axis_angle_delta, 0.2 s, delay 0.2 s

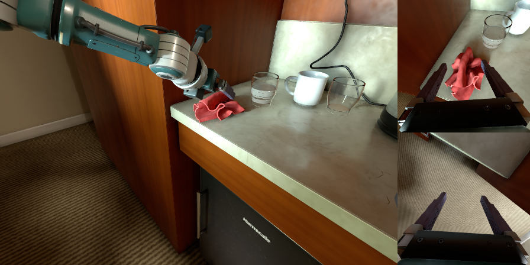R 348 6 941, 1 2 -100, 37 -93 -1, 80. L 517 438 859, 78 32 -54, 38 -92 0, 80. Camera 157 69 1053, 54 66 -53, 77 -64 0

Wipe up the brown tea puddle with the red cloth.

right position: 0.0 0.0 0.0
left position: -5.4 -2.1 6.8; rotation: -0.41 0.73 0.54 0.1
